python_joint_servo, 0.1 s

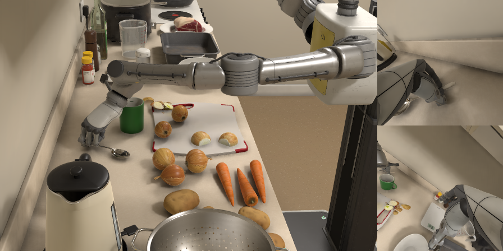R joints 105 67 -58 95 -93 96 -128, 582 -176 362, 0 0 -100, 100 0 0, 104, tips 9 -10 133, 25 112 135, 7 113 135, -11 113 131. L joints 83 39 -79 43 -120 65 -91, 878 266 4, 20 -15 -97, -59 -81 0, 0, tips 18 -41 122, 19 -61 123, 7 -47 74, -11 -43 66. Torso joints 669. Camera 700 1596 754, -8 -89 -46, -100 7 3
right.servo_j([1.831, 1.171, -1.009, 1.659, -1.632, 1.673, -2.242])
right.gripper.move(0.104)
right.move_thumb(0.009, -0.010, 0.133)
right.move_index(0.025, 0.112, 0.135)
right.move_middle(0.007, 0.113, 0.135)
right.move_ring(-0.011, 0.113, 0.131)
left.servo_j([1.455, 0.677, -1.380, 0.752, -2.091, 1.134, -1.594])
left.gripper.move(0.000)
left.move_thumb(0.018, -0.041, 0.122)
left.move_index(0.019, -0.061, 0.123)
left.move_middle(0.007, -0.047, 0.074)
left.move_ring(-0.011, -0.043, 0.066)
torso.move(0.669)

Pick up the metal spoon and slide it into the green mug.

right.servo_j([1.831, 1.171, -1.009, 1.658, -1.632, 1.673, -2.243])
left.servo_j([1.456, 0.675, -1.382, 0.748, -2.087, 1.140, -1.615])
left.move_thumb(0.018, -0.045, 0.121)
left.move_index(0.019, -0.059, 0.122)
left.move_middle(0.007, -0.047, 0.072)
left.move_ring(-0.011, -0.044, 0.064)
